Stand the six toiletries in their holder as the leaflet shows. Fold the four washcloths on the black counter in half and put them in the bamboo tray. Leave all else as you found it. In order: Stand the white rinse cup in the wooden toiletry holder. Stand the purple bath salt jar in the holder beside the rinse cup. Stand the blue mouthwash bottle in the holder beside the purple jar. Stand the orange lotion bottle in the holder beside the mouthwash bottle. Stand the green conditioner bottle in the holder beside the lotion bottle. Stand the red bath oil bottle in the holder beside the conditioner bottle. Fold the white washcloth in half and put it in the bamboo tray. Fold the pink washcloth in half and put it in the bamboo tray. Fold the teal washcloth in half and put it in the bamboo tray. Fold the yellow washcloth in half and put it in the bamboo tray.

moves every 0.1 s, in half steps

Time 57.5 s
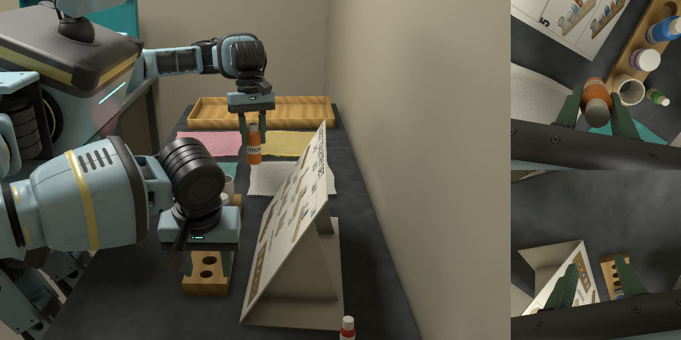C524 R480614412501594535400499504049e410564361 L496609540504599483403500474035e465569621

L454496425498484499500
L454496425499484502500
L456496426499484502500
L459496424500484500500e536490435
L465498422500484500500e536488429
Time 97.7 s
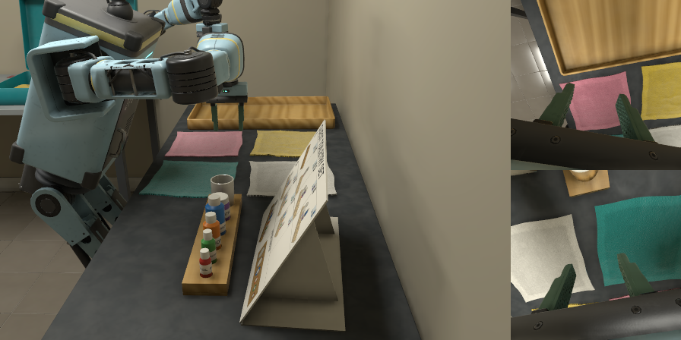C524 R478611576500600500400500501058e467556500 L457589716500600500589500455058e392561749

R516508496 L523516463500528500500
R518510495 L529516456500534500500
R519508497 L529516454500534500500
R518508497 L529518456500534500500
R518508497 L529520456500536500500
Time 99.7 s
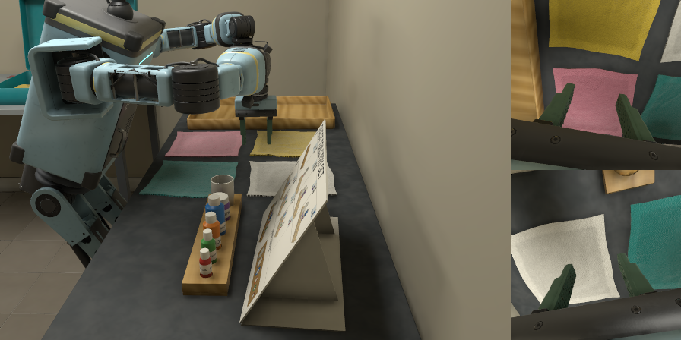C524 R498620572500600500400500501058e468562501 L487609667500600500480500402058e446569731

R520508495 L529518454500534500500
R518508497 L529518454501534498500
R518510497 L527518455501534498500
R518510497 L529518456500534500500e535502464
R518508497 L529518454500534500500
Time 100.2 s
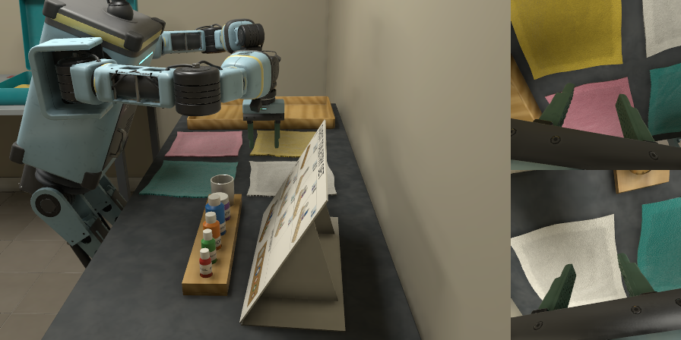C524 R503622570500600500400500501058e469563502 L495614655500600500450500414058e457571720

R519508497 L529516454498536499500
R519508497 L529518454498536499500
R518508497 L529518454501534498500
R518508497 L527518454501534498500
R519508497e502496507 L529518454501534498500
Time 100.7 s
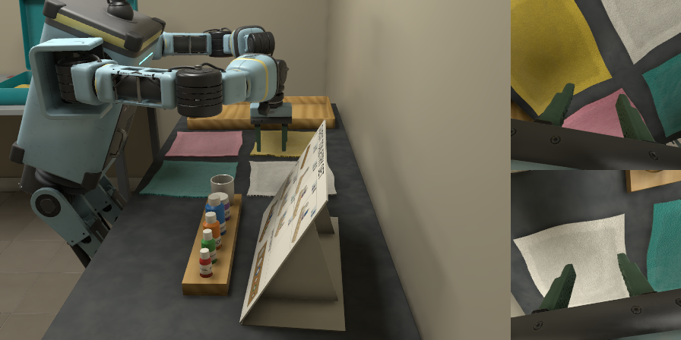C524 R508625569500600500400500501058e469565504 L503619642500600500424500435058e465573709

R519508497 L529518456500534500500
R518508497 L529518454500536500500
R518510497 L529520454500534500500
R520508495 L529518454501534498500
R518508497 L529518454501534498500
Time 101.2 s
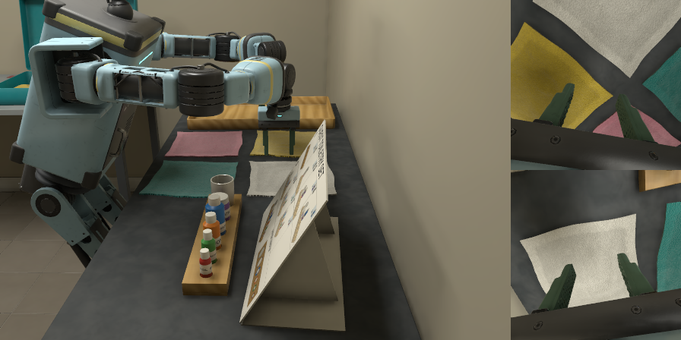C524 R514627568500600500400500501058e470565506 L511624629500600500407500463058e471575695

R518508497 L529518454501534498500
R519508497 L527518455500534500500
R518508497 L526516457500534500500
R516508496 L526516459499532498500
R513504497 L521512468499524498500
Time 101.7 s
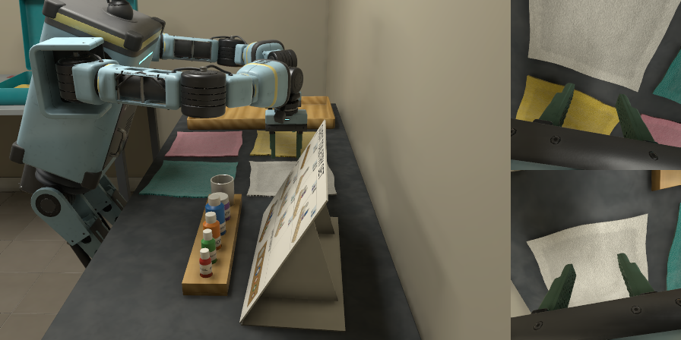C524 R518629567500600500400500501058e471566507 L518629617500600500400500494058e475576682

R509502498 L514508481500514500500
L507502491500506500500
hold
hold
R500508500 L502508501
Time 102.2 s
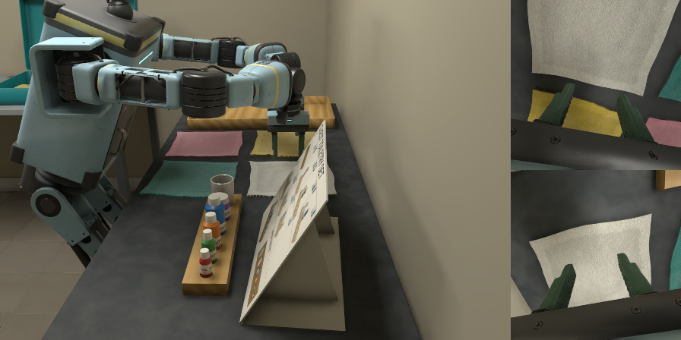C524 R519630567500600500400500501058e471567508 L520630615500600500400500501058e476576678

R502520499 L502520501e500502500
R507536498 L504536499
R507548496 L506546500
R508556494502502501500 L506556500
R510560494 L506558500
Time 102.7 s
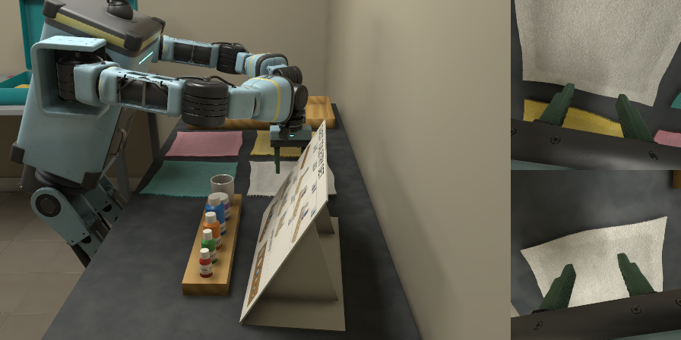C524 R521641566500600500400500502058e471572509 L521641615500600500400500501058e475581677

R507558498 L506558500501500498500
R502554499 L504554501
R501540498 L502538501
R500524500 L500524500
R500510500 L500512500
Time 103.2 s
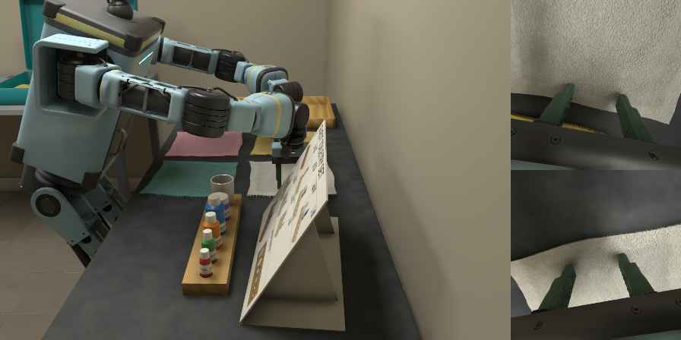C524 R522652566500600500400500502058e471578511 L522652615500600500400500501058e474587675

R500504500
hold
hold
R500502500 L500500500
R500504500 L500504500
R500506500 L500506500
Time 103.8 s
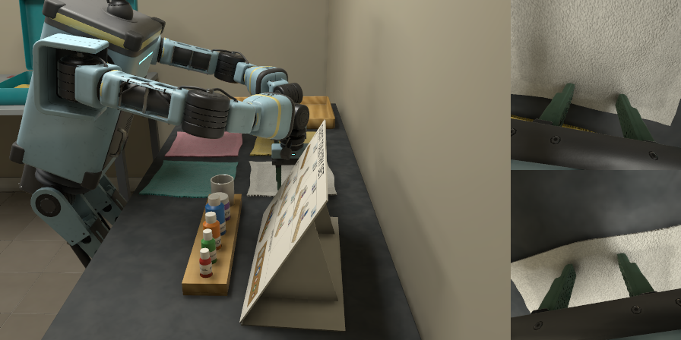C524 R522653566500600500400500502058e471579511 L522653615500600500400500501058e474587675

R500506500 L500506500
R500506500 L500506500
R500506500 L500506500
R500506500 L500506500
R500506500 L500506500
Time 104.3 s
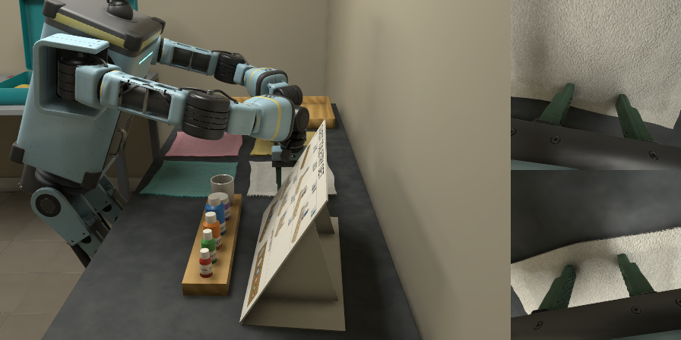C524 R522655566500600500400500502058e471580511 L522655615500600500400500501058e474588674

R500506500
L500502500
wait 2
L502500501500500500503
L502502501500500500503
R500506500 L501504498500500500497
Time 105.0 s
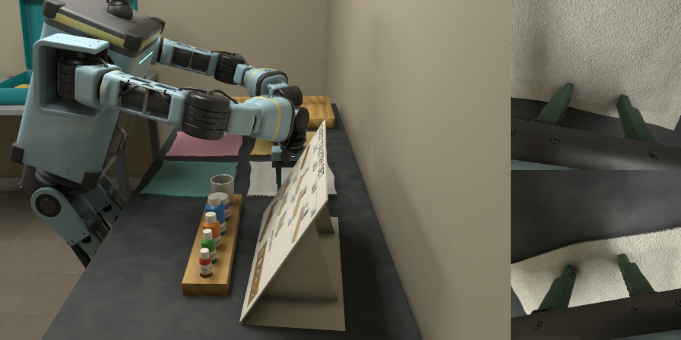C524 R522655566500600500400500502058e471580512 L522655615500600500400500501061e474588674

L500506500
L500506500
L500506500
hold
L500508500
R500508500
L500506500
R500506500
R500506500500500500496 L500506500500500500496
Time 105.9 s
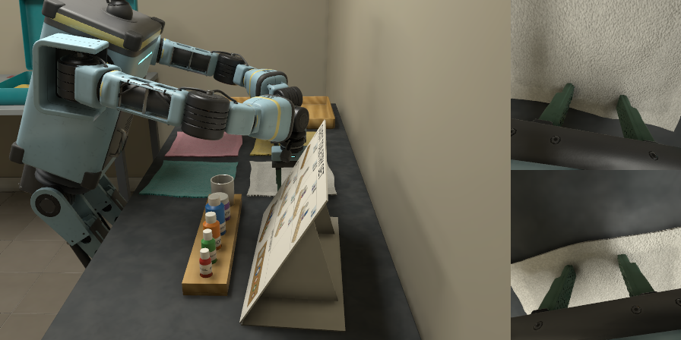C524 R522655566500600500400500502058e471580512 L522656615500600500400500501058e473589674

hold
hold
hold
R500506500500500500494 L502508501498500499494
hold
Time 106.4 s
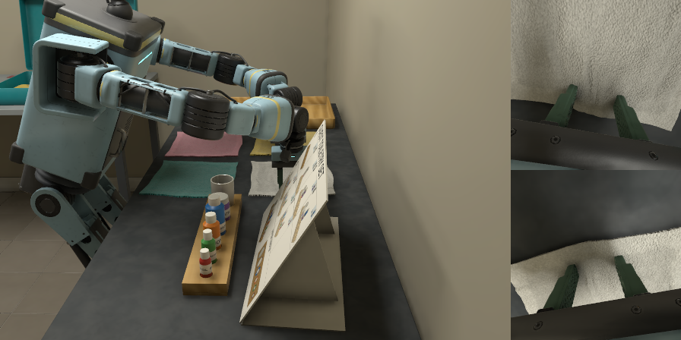C524 R522655566501600500400501502050e471580512 L521656615500600500400500501050e473589674

L502506501500500500500
R500508500
R500508500500500500495 L502506501500500500495
hold
hold
L500508500
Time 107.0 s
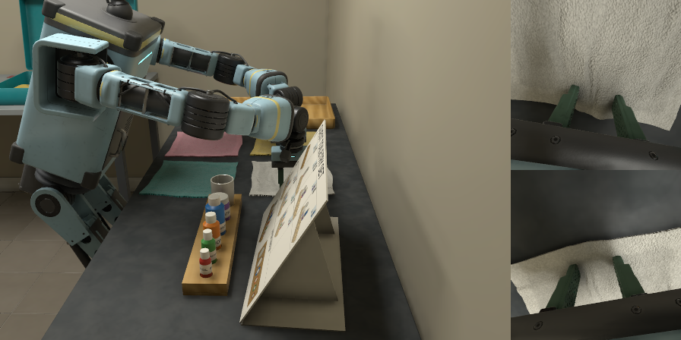C524 R522655566501600500400501502046e471580512 L522656615500600500400500501045e473589674

R500506500499500502494 L500508500500500500494
hold
L502506501
hold
R501508498500500500494 L500508500500500500495
hold
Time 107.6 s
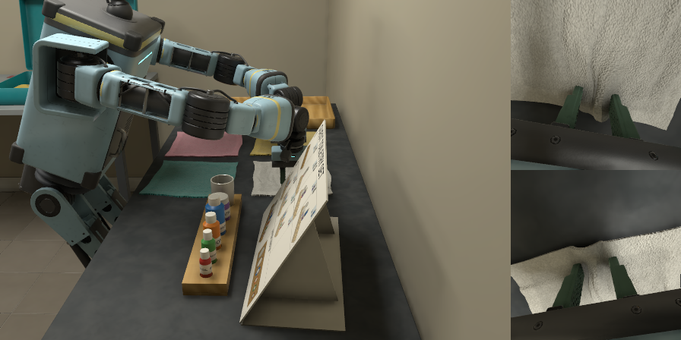C524 R522655566500600500400500502035e471580512 L522656615500600500400500501035e473589674

L500506500
hold
R501506498500500500495 L500508500500500500494
hold
hold
R501508498
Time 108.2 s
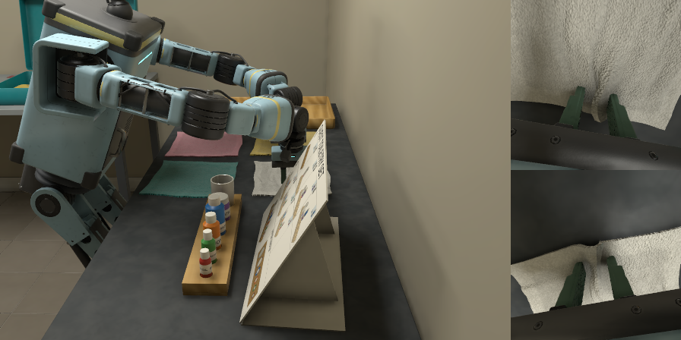C524 R522655566500600500400500502030e471580512 L522656615501600500400501501030e473589674

R501508498500500500494 L500506500500500500494
hold
hold
L501508502
R501508498499500502494 L501508502500498500495
hold
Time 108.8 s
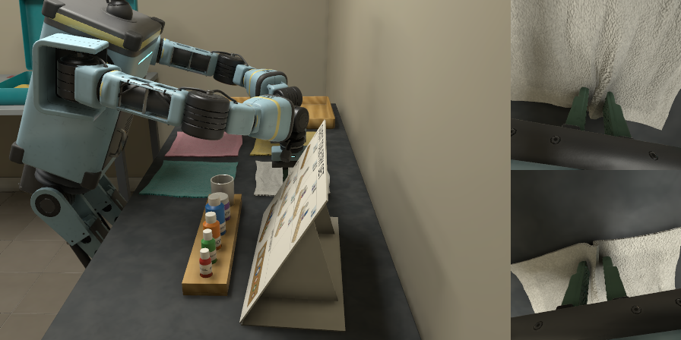C524 R522655566500600500400500501020e471580512 L522656615501600500400501501020e473589674

hold
R498506499500500500500
R500508500500500500494 L502508501502500501494
R501508498
L502508501500500500500
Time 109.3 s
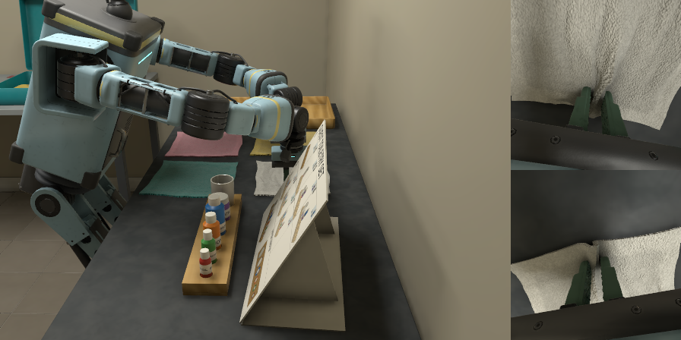C524 R522655566500600500400500501015e471580512 L521656615500600500400500501016e473589674

hold
R501508498500500500495 L501506502500500500494
hold
L504508501
hold
R501508498499500502497 L504508501500500500497
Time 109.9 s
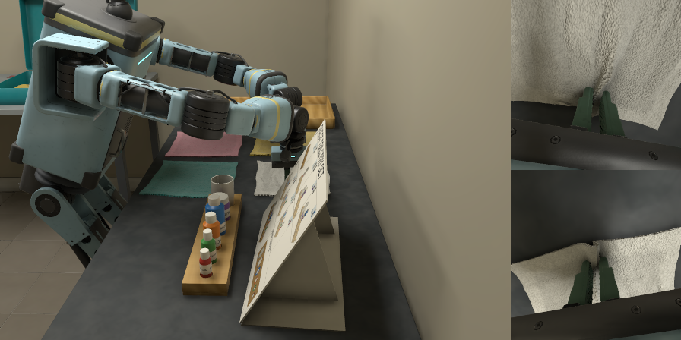C524 R522655566501600501400501501010e471580511 L521656614500600500400500501010e473589674

L503508503500500500497
hold
hold
R499508498500500500497 L504506501501500498497
hold
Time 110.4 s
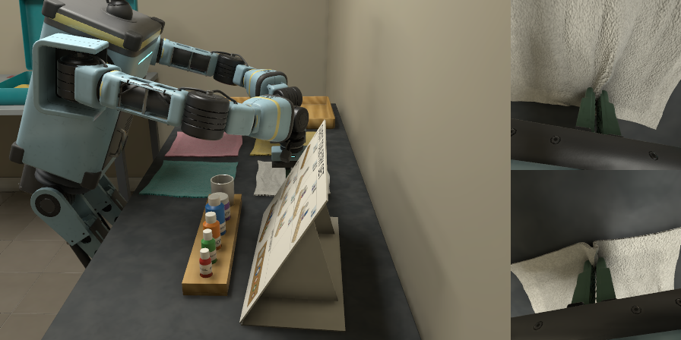C524 R522655566501600501400501501004e471580511 L521656614500600500400500501005e473589674

hold
L503508503
L503508503500500500497
hold
hold
R501510498
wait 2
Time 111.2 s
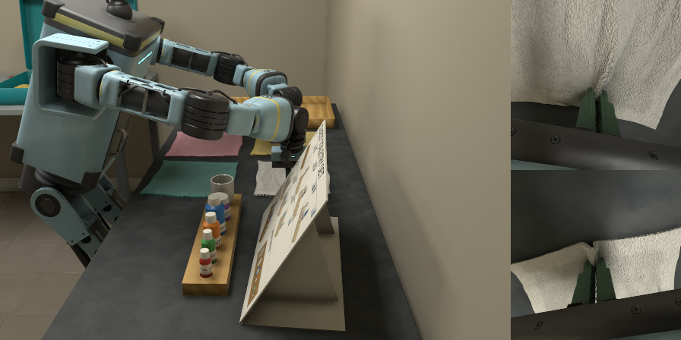C524 R522655566501600501400501501004e471580512 L521656614500600499400500502004e473589674

R501502498 L505500504
R499494498 L505492504
R501478498 L503476503
R500462500 L500462500
R500454500 L500454500
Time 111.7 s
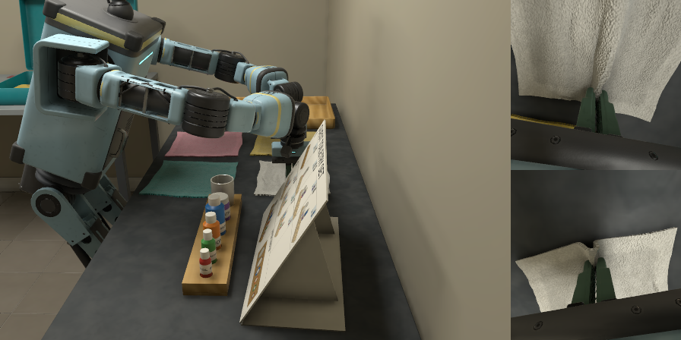C524 R522650566500600501400500501004e471578510 L522651615500600500400500501004e474587675

R498454499 L499454502
R500452500499500502500 L499454502
R500452500 L500452500
R500452500 L500452500
R500452500498500499500 L500452500
